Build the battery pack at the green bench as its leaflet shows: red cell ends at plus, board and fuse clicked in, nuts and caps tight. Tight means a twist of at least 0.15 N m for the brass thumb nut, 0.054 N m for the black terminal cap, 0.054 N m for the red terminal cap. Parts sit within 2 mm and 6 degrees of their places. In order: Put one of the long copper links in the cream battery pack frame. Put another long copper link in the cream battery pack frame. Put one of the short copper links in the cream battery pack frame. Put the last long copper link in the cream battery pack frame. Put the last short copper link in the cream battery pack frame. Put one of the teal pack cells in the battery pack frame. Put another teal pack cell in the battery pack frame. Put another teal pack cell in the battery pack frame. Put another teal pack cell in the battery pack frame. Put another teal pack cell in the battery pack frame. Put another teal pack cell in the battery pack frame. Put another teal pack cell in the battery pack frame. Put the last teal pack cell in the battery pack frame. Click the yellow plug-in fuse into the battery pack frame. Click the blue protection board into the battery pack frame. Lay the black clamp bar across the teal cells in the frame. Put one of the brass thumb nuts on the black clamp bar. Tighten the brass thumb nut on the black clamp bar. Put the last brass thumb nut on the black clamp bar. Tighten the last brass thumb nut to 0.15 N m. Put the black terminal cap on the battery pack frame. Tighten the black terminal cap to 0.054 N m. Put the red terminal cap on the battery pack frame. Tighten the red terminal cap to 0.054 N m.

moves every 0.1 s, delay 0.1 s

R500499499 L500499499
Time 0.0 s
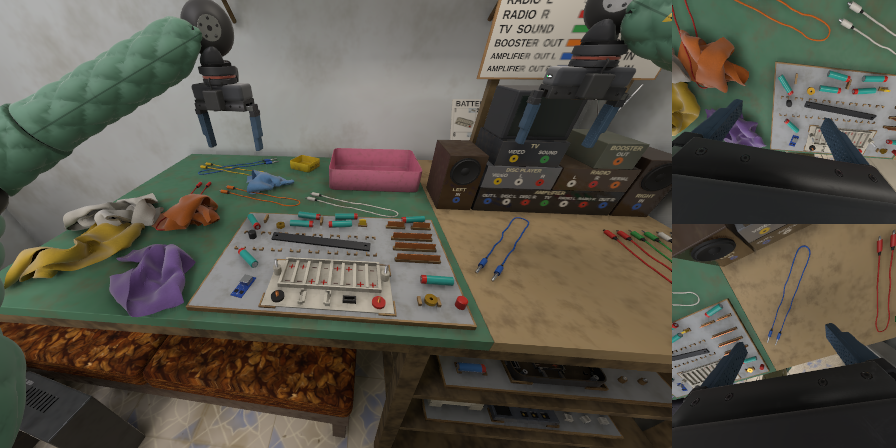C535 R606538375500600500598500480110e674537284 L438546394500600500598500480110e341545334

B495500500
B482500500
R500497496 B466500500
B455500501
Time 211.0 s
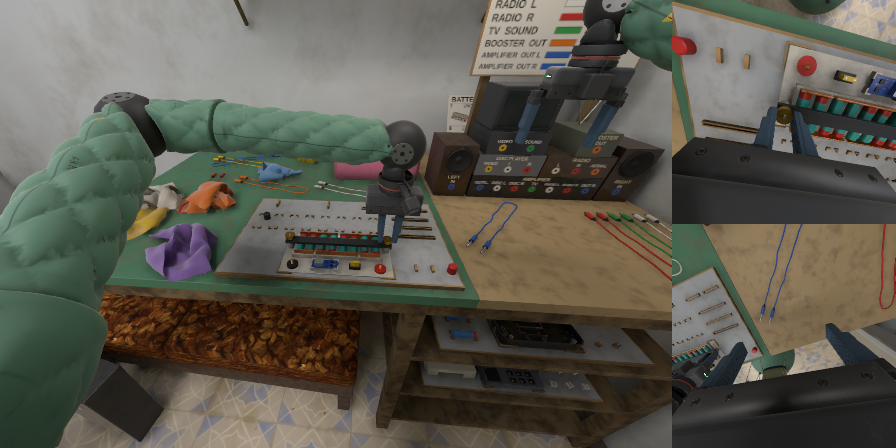C535 R606538375500600500598500480110e673537284 L527590362500600500404500529022e401528369

L500499499500558500500
L500499499500557500500e503514504
L499499499500554500515
L499499499500535500511
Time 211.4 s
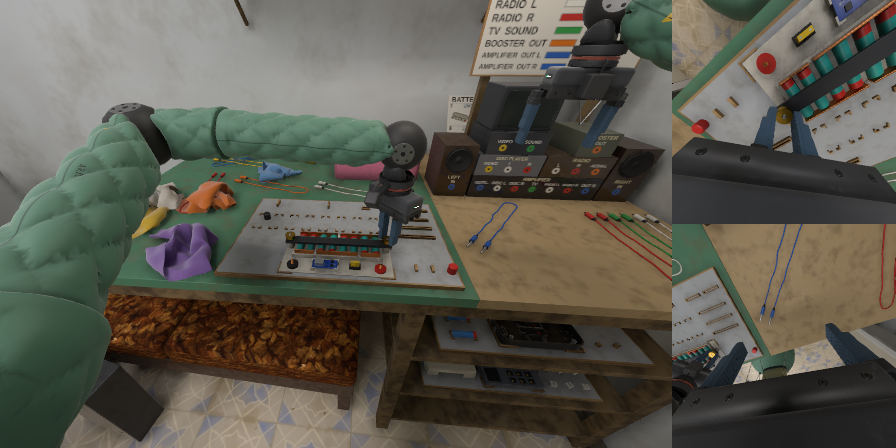C535 R606538375500600500598500480110e674537284 L527590362500600500449500586022e401532370

L499499499500514500500
hold
L499498499500496500500e502498500
L499498499500476500500e502497500
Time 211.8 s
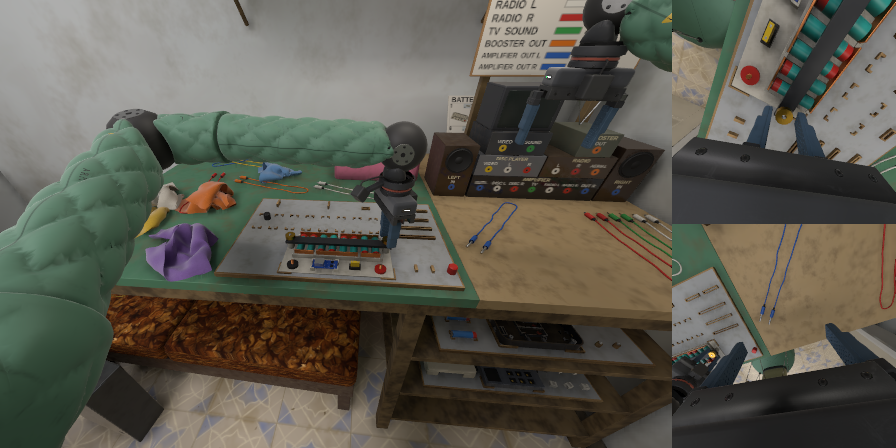C535 R606538375500600500598500480110e673537284 L527590362500600500478500597033e401533370

L499498499501455500500e502496500
L499499500501444500500e502494500
L499499500500442499500e501493499
L499498500500442499500
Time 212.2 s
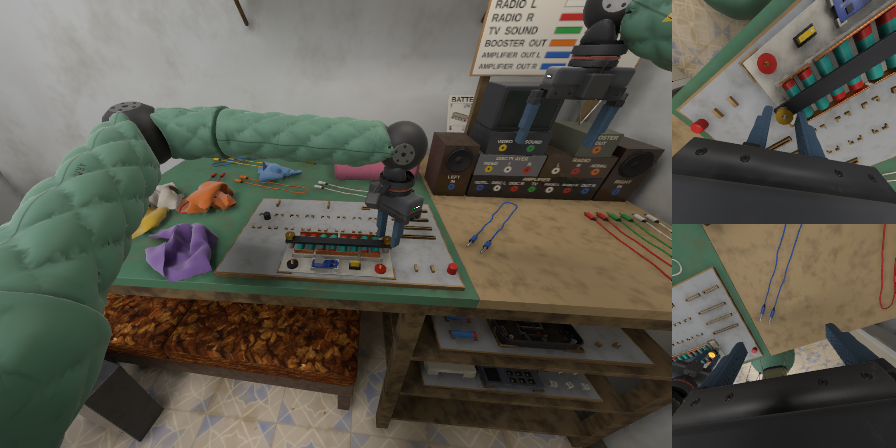C535 R606538375500600500598500480110e673537284 L527590362500600500424499565033e401529369

L498499499500442500500e502493499
L498499499500442500500e503489498
L498498499500442500500
L498498499500442500500e502492499
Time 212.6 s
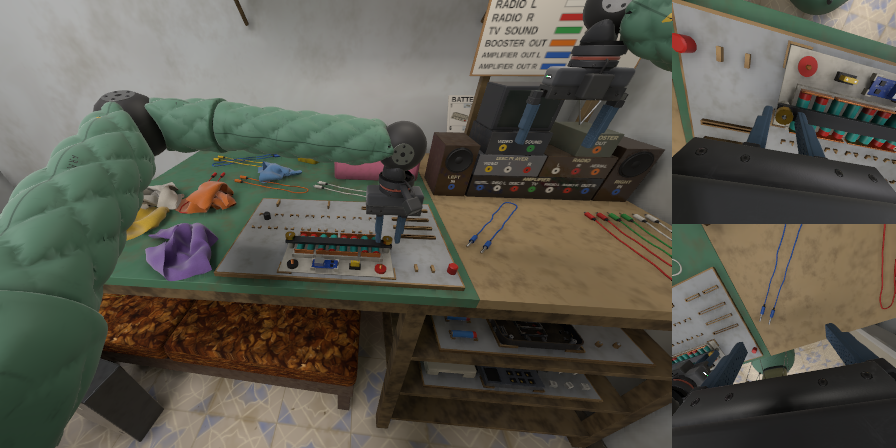C535 R606538375500600500598500480110e673537284 L526590362500600500401500485033e401524368

L499498499500443500500
L499498499500443500500e503489498
L499499499500442500500
L499498499500443500500e503489498
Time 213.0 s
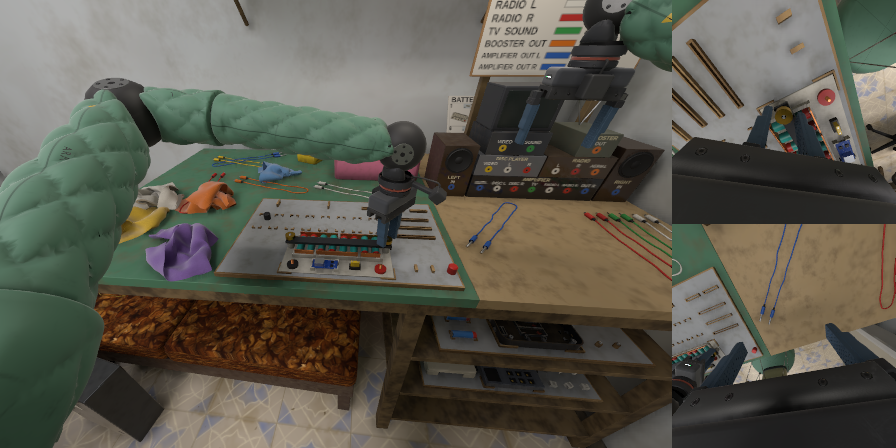C535 R606538375500600500598500480110e673537284 L526590362500600500445500417033e401518366

L499499498500441499500
L499498498501442500500e504489498
L499499498500443500500e505487497
L499498499500443500500
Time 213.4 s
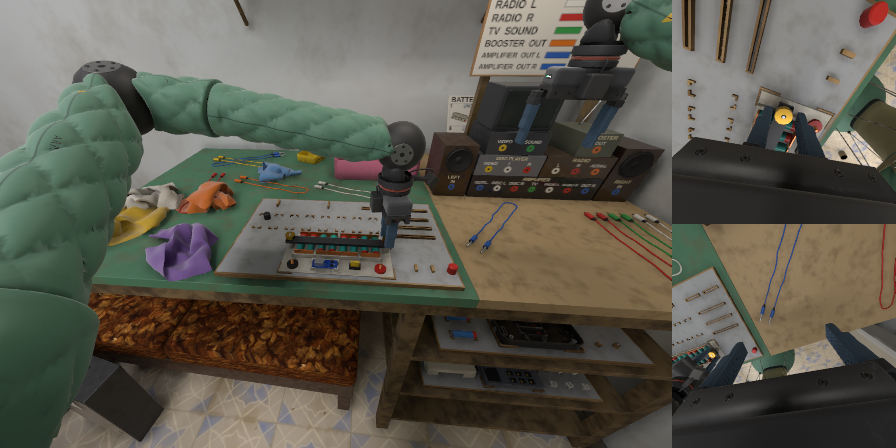C535 R606538375500600500598500480110e674537284 L526590362500600501527501404033e402512365

L499498499500443499500e505488497
L499499499500443500500
L499498499500442500500e507485496
L499499499500443500500
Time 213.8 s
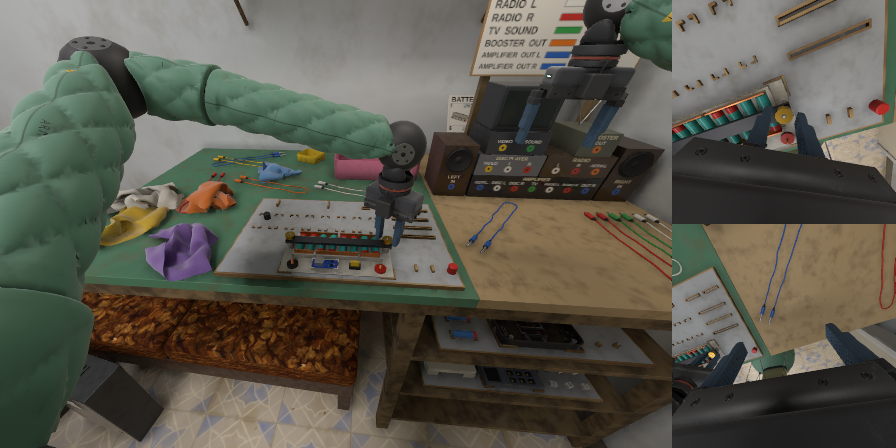C535 R606538375500600500598500480110e673537284 L526590362500600500585500447033e403507363

L500498499500442499500e508485495
L500499499500444499500
L500498499500442500500e509483495
L499498500500442500500
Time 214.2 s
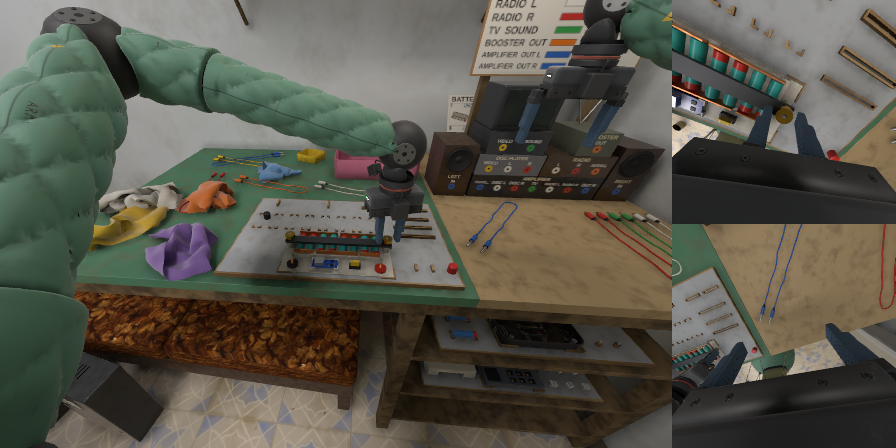C535 R606538375500600500598500480110e673536284 L527590362500600500593500538033e406497359

L499498500500446500467e510483494
L499499500500465500500
L500498499501487500500
L499499499
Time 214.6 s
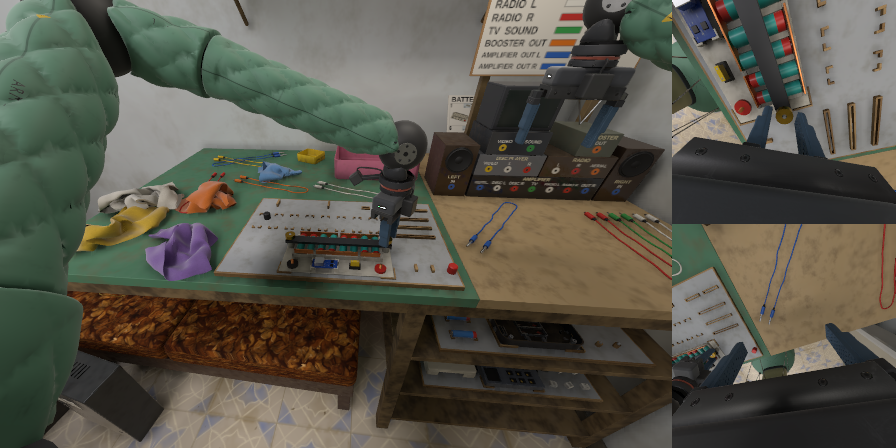C535 R606538375500600500598500480110e673537284 L527590362500600500555500584029e408491357

hold
hold
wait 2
L499499499500524499500
L498499499500548500500e495525512
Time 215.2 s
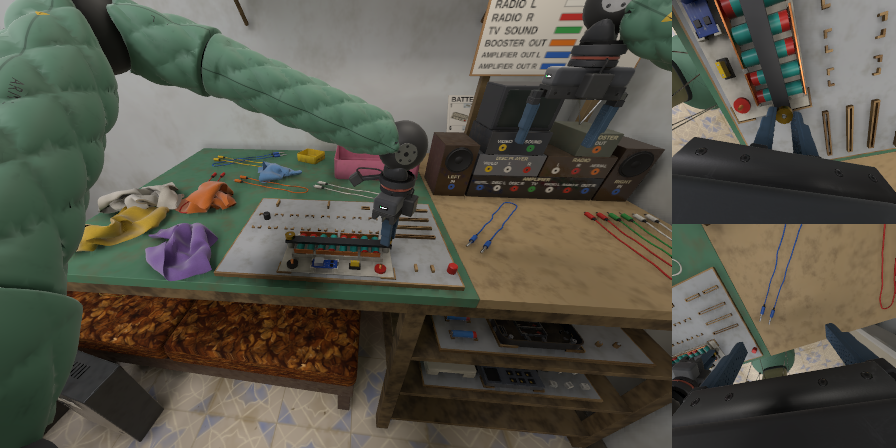C535 R605538375500600500598500480110e673537284 L527590362500600501556500583022e407492358

L498499499500558500500e496526512
L498499499500558500500
L498499499500558500500e497525511
L498499499500557500500
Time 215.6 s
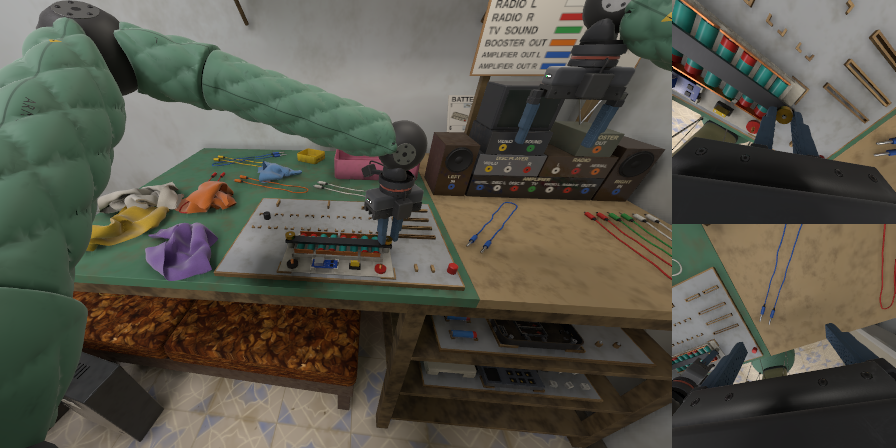C535 R605538375500600500598500480110e673536284 L526590362500600501599500514022e404502361

L499499499500556500500e499522509
L499499499500555501500
L499499499500557501500e500520508
L498499499500556500500
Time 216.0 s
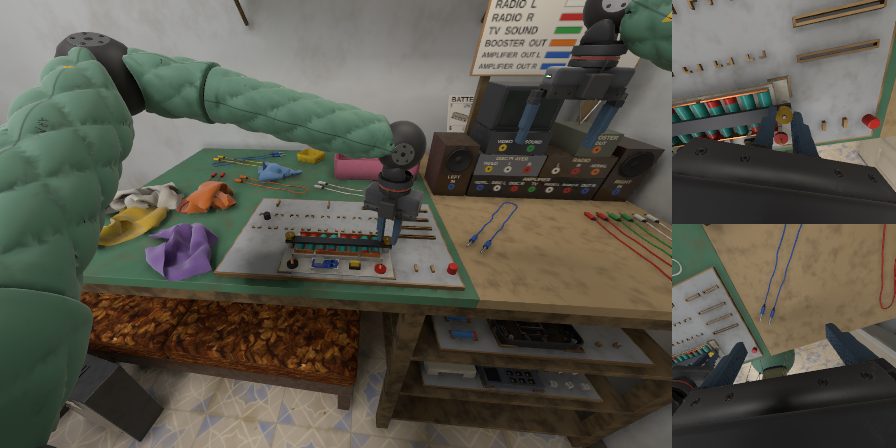C535 R606538375500600500598500480110e673537284 L526590362500600500578500437022e403509364

L499499499500557500500e499520507
L498499500500556500500
L499499500500557500500e501518506
L499499500500557500500
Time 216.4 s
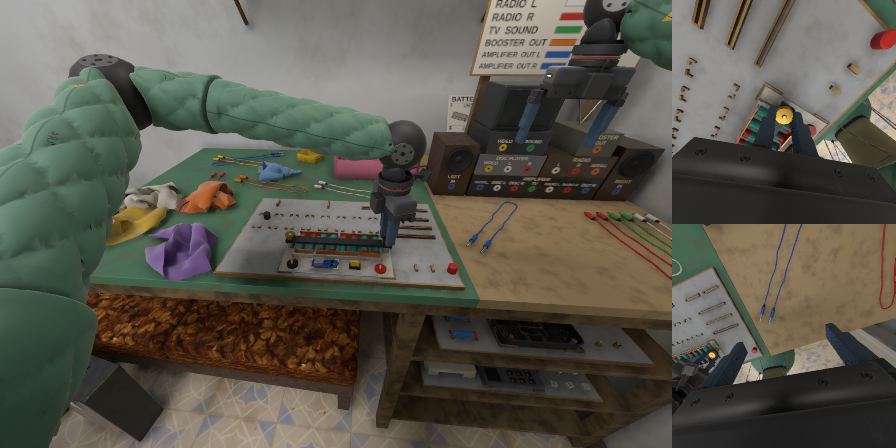C535 R606538375500600500598500480110e673537284 L526589362500600500506500400022e401516366

L499499500500555500500e502517506
L499499500500557500500
L499499499500556500500e503516505
L499499499500556500500
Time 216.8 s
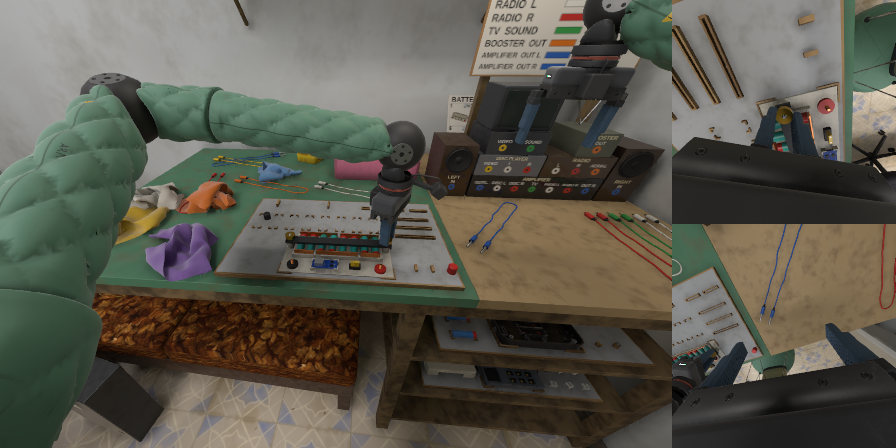C535 R606538375500600500598500480110e673537284 L526590362500600500431500428022e401522367

L500499499500556500500e503516505
L500499499500557500500
L499499499501551500500e503514504
L499499499501529500500
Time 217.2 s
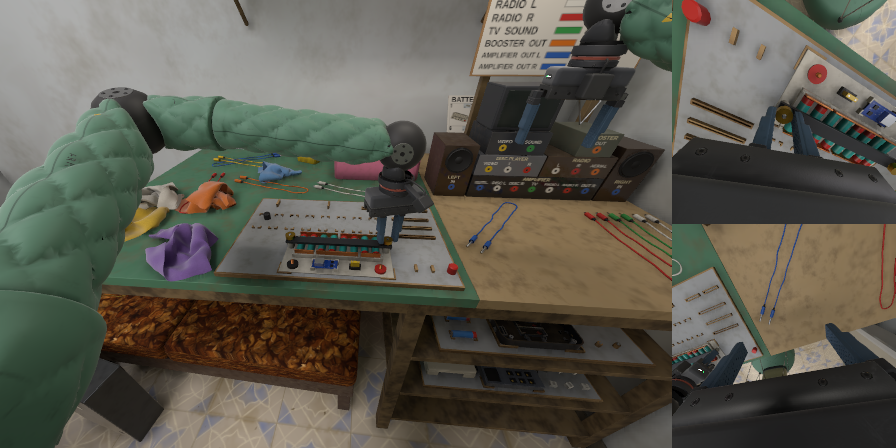C535 R606538375500600500598500480110e673537284 L527590362500600500400500500023e401527369

hold
L499499499500501500500
hold
L499499499500506500500
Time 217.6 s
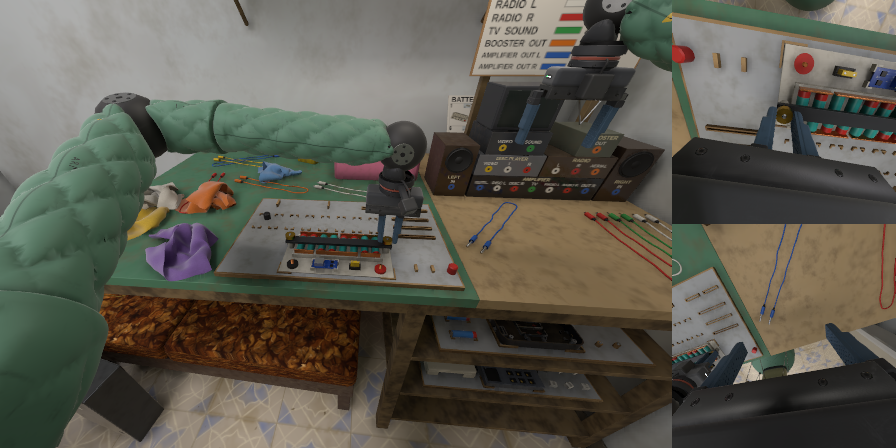C535 R606538375500600500598500480110e673537284 L527590362500600501401500516022e401527369

L499499499500524500500e502507502
L499499499500534500500
L499499499500524500500
L499499499500509500500
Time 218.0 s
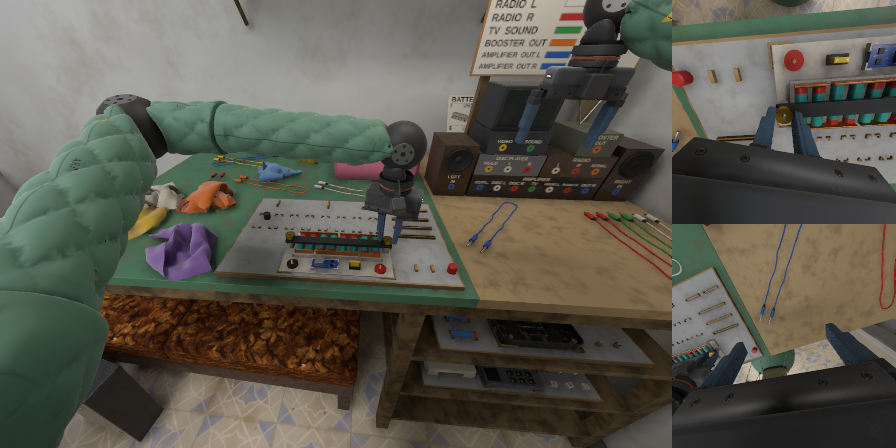C535 R606538375500600500598500480110e673537284 L527590362500600500411500546024e401529369

hold
hold
L499499499500500500514
L499499499500500500509
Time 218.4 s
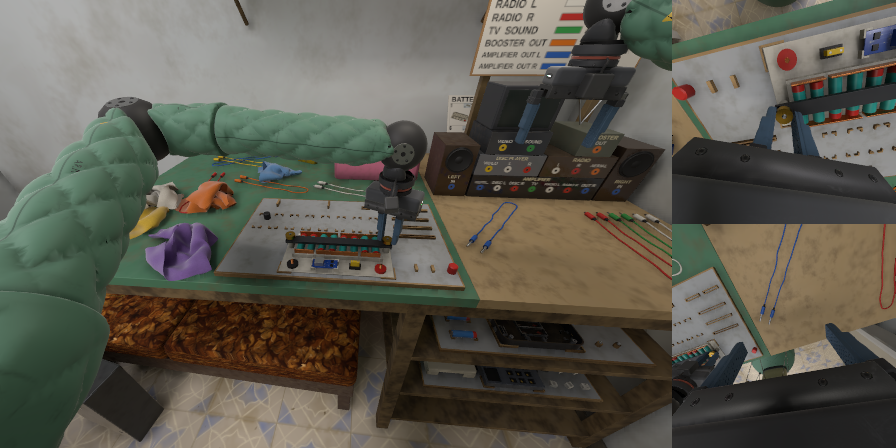C535 R606538375500600500598500480110e673537284 L527590362500600500413500549023e401529369

hold
hold
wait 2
L499497500
L499494500
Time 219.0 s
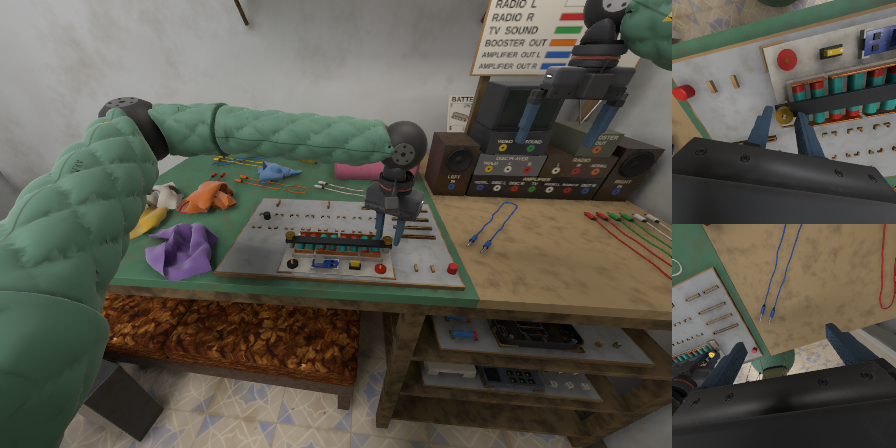C535 R606538375500600500598500480110e673537284 L527590362500600500413500549032e401529369

L497489500500499500496
L492484502500494500500
L485483506500485500500e487494495
L473489512500471499500e475493490
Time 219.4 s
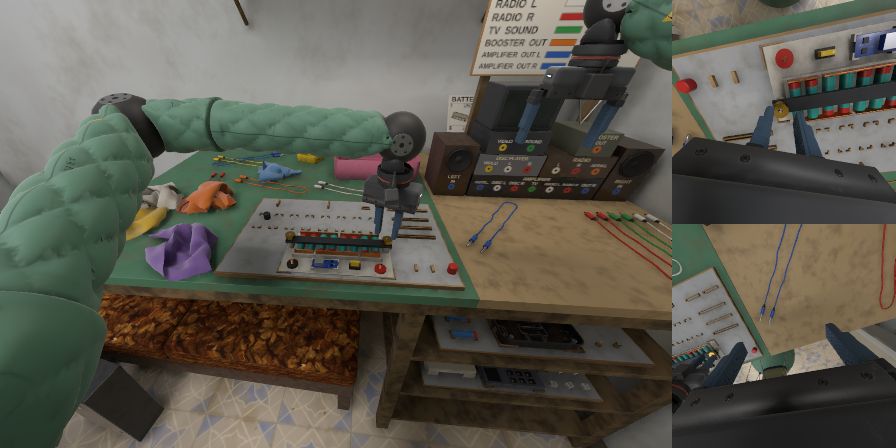C535 R606538375500600500598500480110e673537284 L525585363500600500410500543028e400527368

L463495516500460499500
L457498518500455500500
L456499519500453500500e462500484
L456499520500452500500e464500483
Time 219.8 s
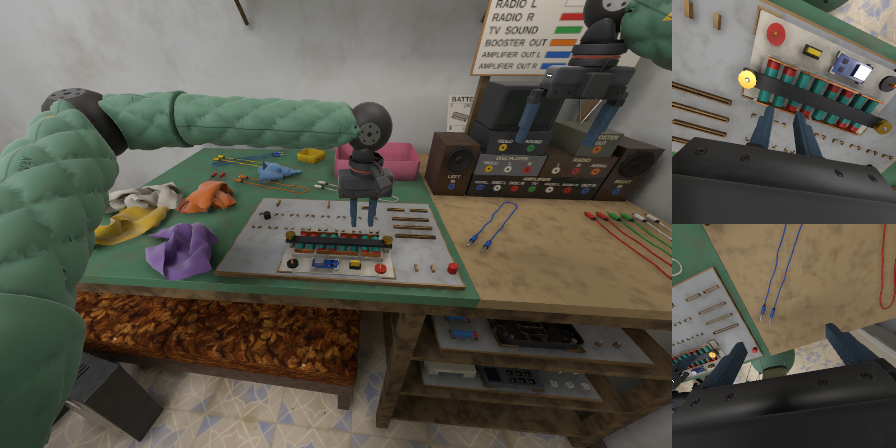C535 R606538375500600500598500480110e674537284 L510583370500600500401500487028e386525363

L456499520500453500500e464501482
L456498519500453500500e467503482
L456498519500453500500e470503482
L456499520500452501500e470504482
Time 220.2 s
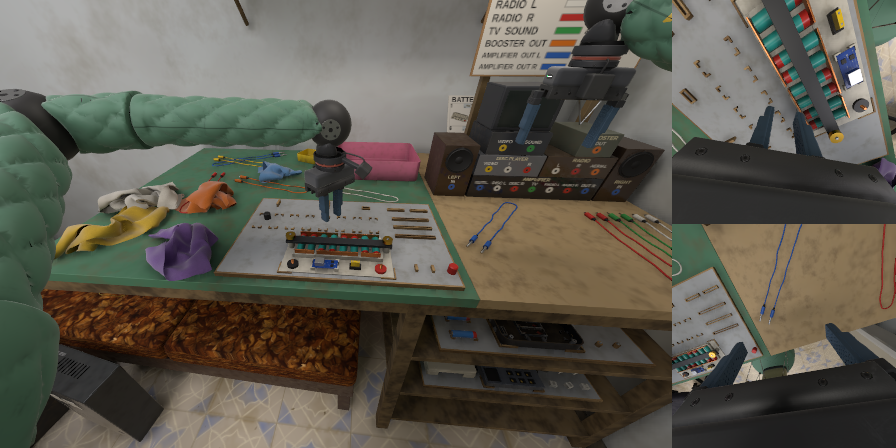C535 R606538375500600500598500480110e674537284 L489584380501600500440501420028e365524351

L456499520500453501500e473503482
L456499520500453500500e473504481
L456499519500452500500e474505481
L457498519500453500500e478506483
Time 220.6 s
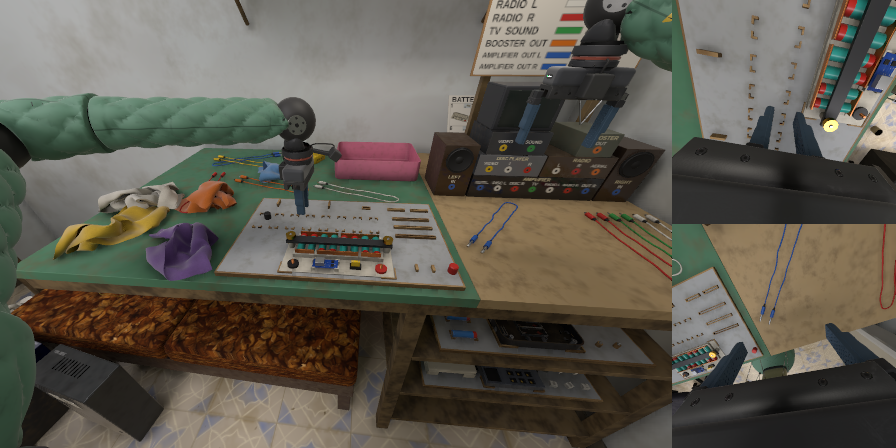C535 R606538375500600500598500480110e674537284 L473584387500600500496500400028e356525344

L457498519500454500500e480507484
L457499519500453500500e481505484
L459501518500455500500e485504486
L467506515500463500500
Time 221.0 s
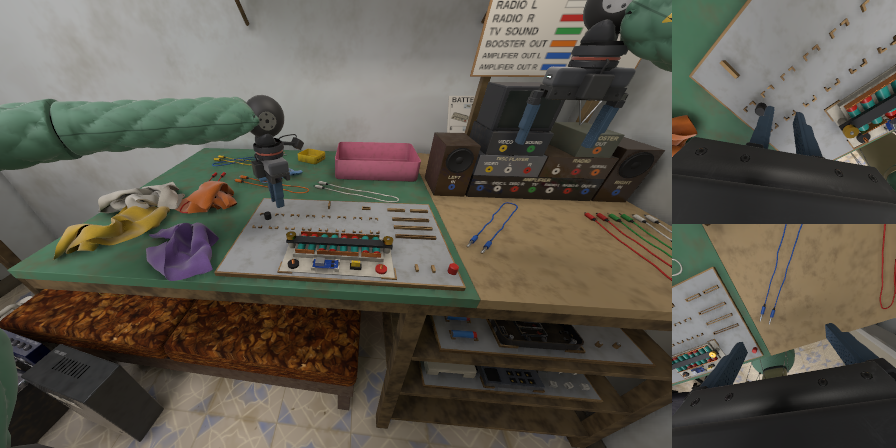C535 R606538375500600500598500480110e674537284 L453584397501600500567500425028e343527333

L476512511500474501500
L489515505500488501500
L497513501
L501507499501500500500
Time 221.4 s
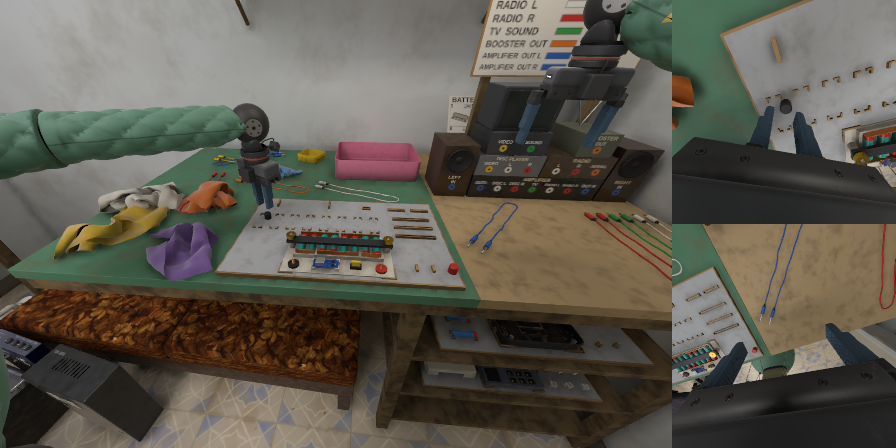C535 R606538375500600500598500480110e674537284 L447589400500600500582500443028e340530331

hold
L500499498
hold
hold
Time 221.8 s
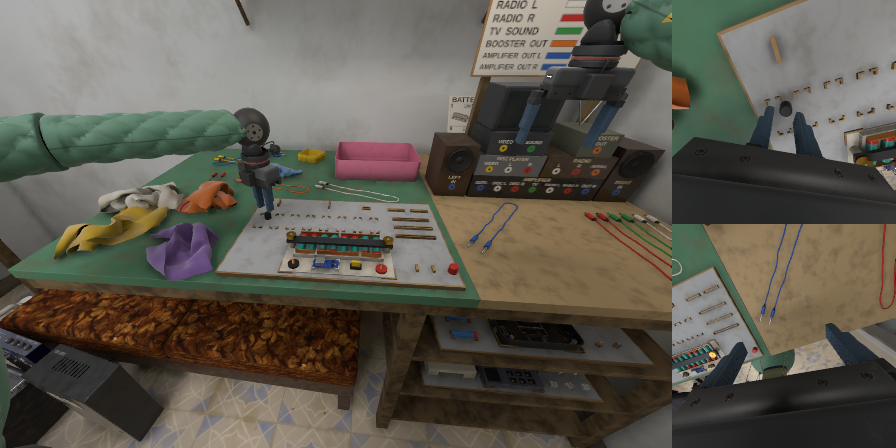C535 R606538375500600500598500480110e674537284 L447591400500600500582500443028e340531331

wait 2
L501499499
L502499499
L502498499
hold
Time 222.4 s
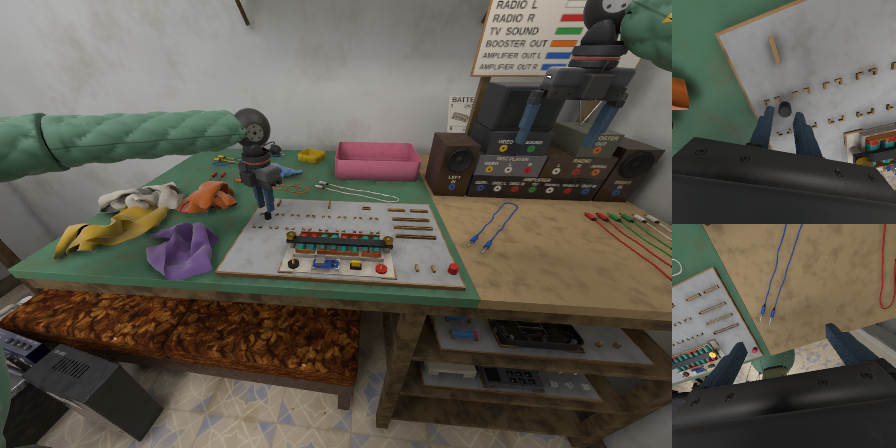C535 R606538375500600500598500480110e674537284 L447591400500600500582500443028e340531331

hold
hold
L500506498
L501512497
L501513498
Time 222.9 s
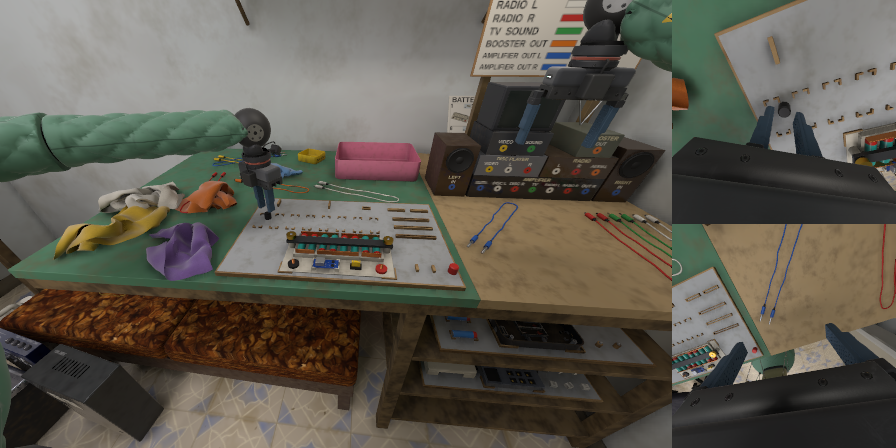C535 R606538375500600500598500480110e674537284 L447593399500600500582500443028e340532332

L501509499
L500505499
hold
hold
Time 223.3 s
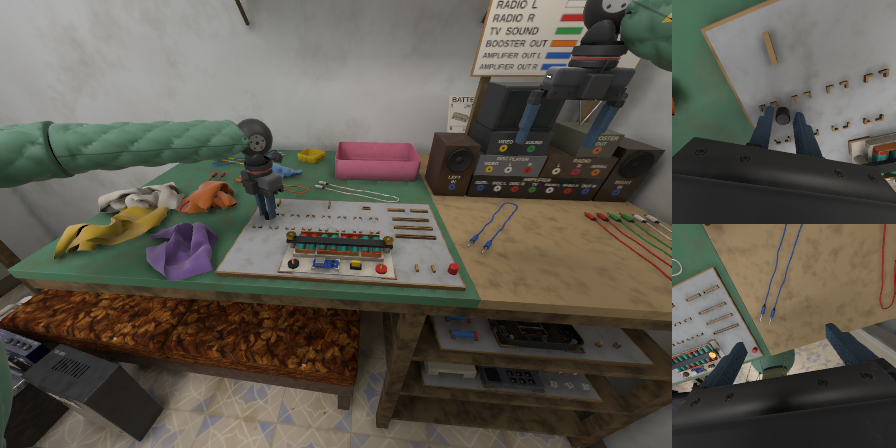C535 R606538375500600500598500480110e674537284 L447597399500600500582500443028e340533332

L500498499500500500472
hold
hold
hold
hold
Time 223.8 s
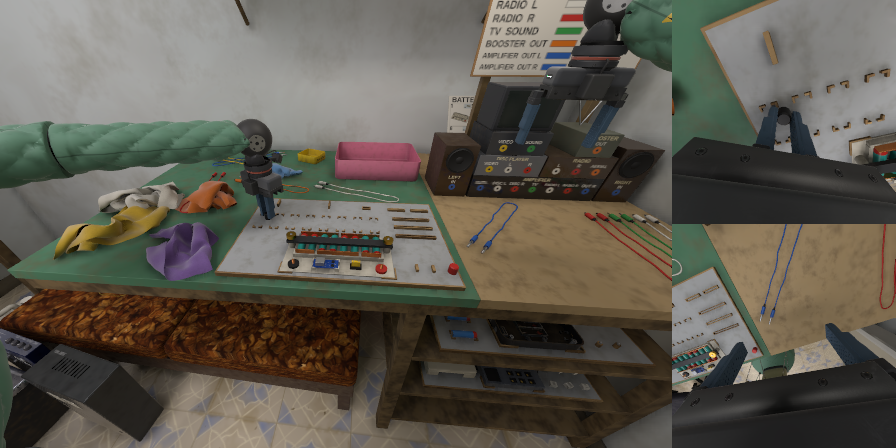C535 R606538375500600500598500480110e674537284 L447597399500600500582500443019e340533332

hold
L500491499e505495504
L500480499e505491503
L502467496500497500500e505488502
L505459491500491500500e505488502
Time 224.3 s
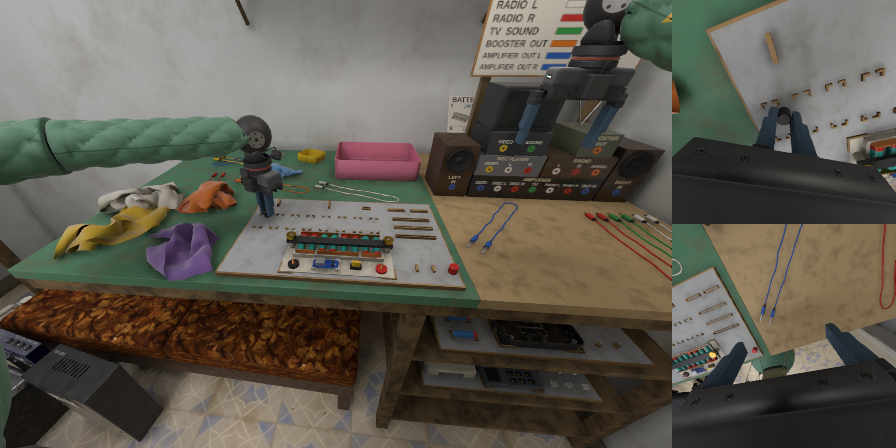C535 R606538375500600500598500480110e674537284 L447592399500600500583500444019e340530331

L511468479500477500500e506487502
L517482467500464500500e505489502
L520493460500456500500e506491503
L521497459499455500500e506491504
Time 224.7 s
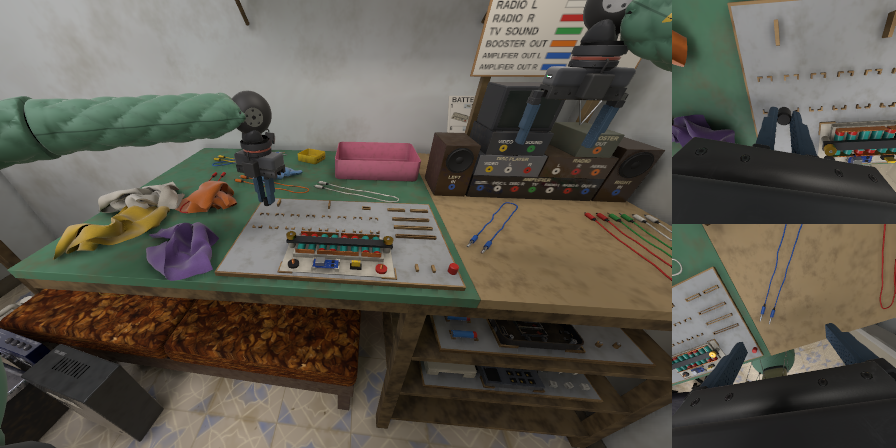C535 R606538375500600500598500480110e674537284 L453581389500600501598500480019e341525330

L521498459499455499500e507491504
L521499459500454499500e508491505
L520499459500455500500e509489506
L520499459499455500500e511487507
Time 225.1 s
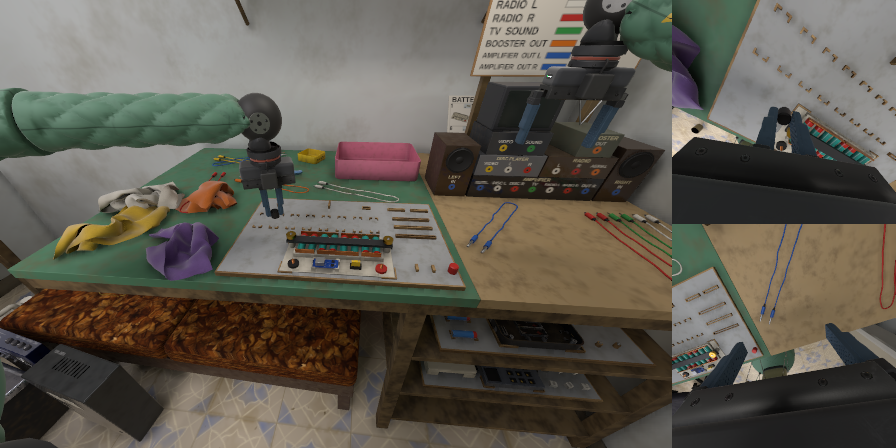C535 R606538375500600500598500480110e674537284 L461581373500600501590500544019e343520331

L521499459499454499500e514487508
L521498461500455499500e514485508
L518505464500460500500e514486509
L513515473500471500500
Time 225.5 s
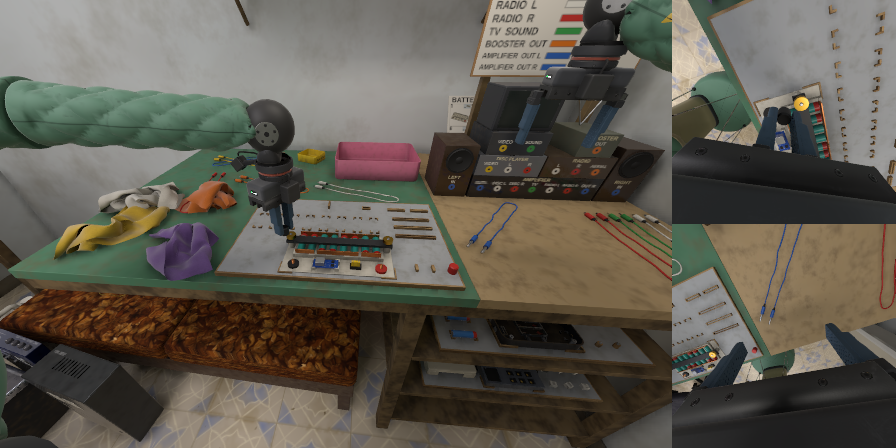C535 R606538375500600500598500480110e674537284 L470581356500600501544499590019e348513333

L507521484500482500500
L503520493500492499500
L500513498
L499505499
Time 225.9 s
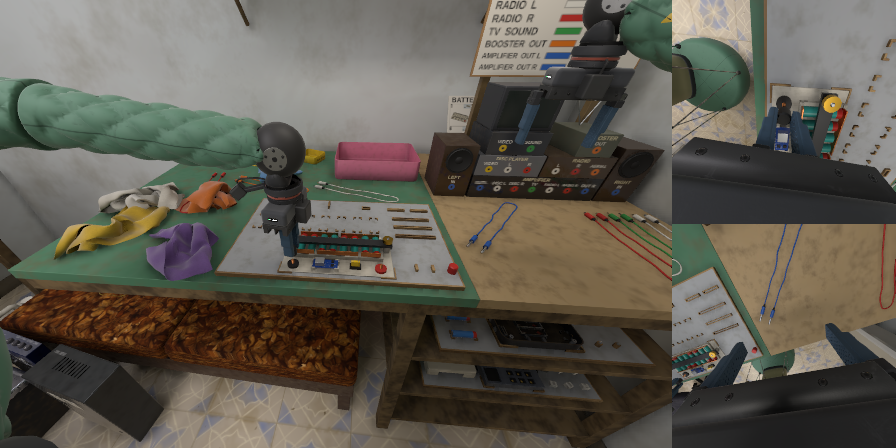C535 R606538375500600500598500480110e674537284 L473589350500600500523500597019e349515335

L499501499500500500500
hold
hold
hold
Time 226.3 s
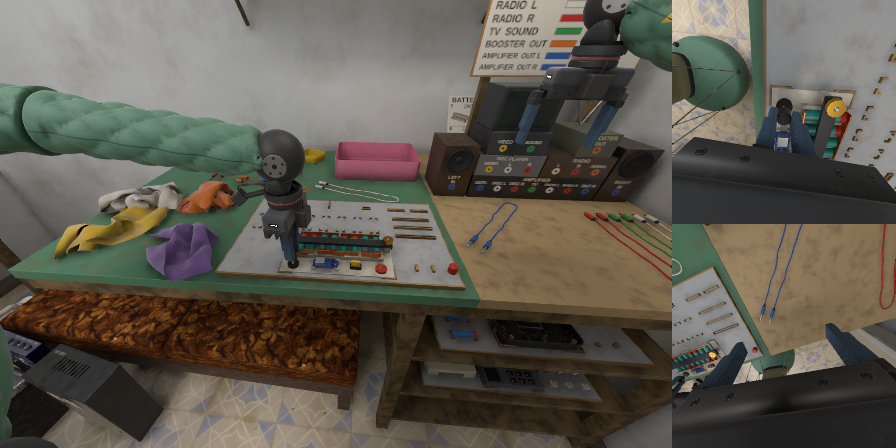C534 R606538375500600500598500480110e674537284 L473590350500600500523500597019e349515335

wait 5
L499499499
hold
hold
hold
L499500500
L499501500
L499502499
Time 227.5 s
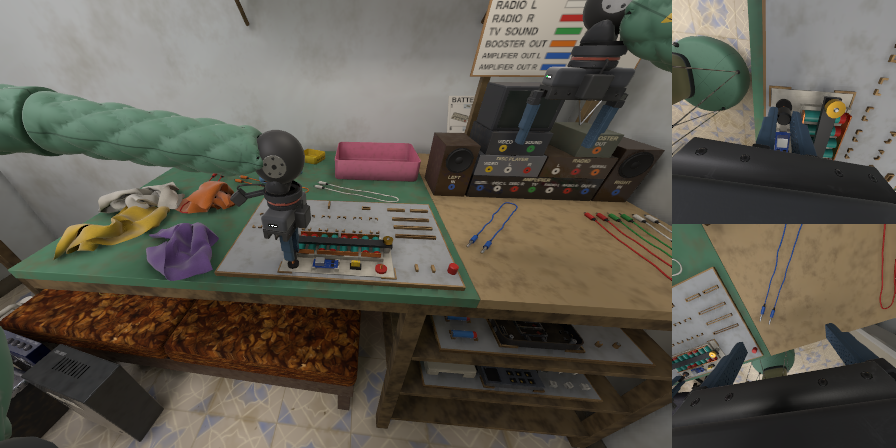C535 R606538375500600500598500480110e674537284 L473591351500600500523500597019e349516335

L500503499
L500505499
L500506499
hold
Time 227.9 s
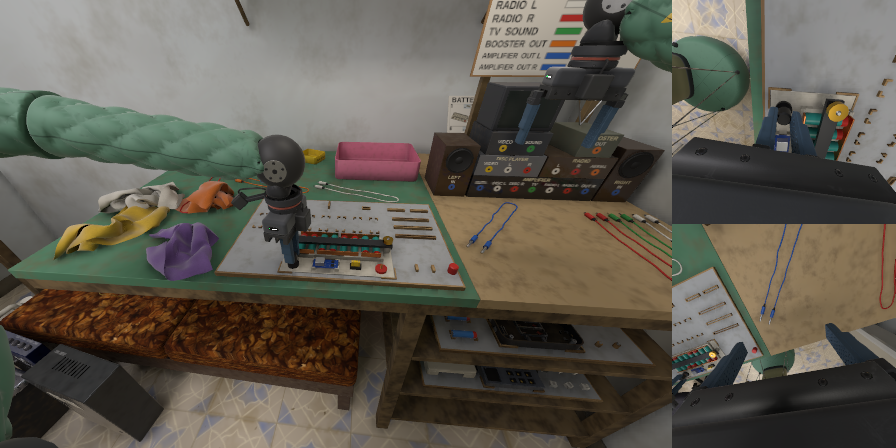C534 R606538375500600500598500480110e674537284 L473593351500600500523500597019e349516336

L500500499
hold
hold
L500500499500522500500e501502503
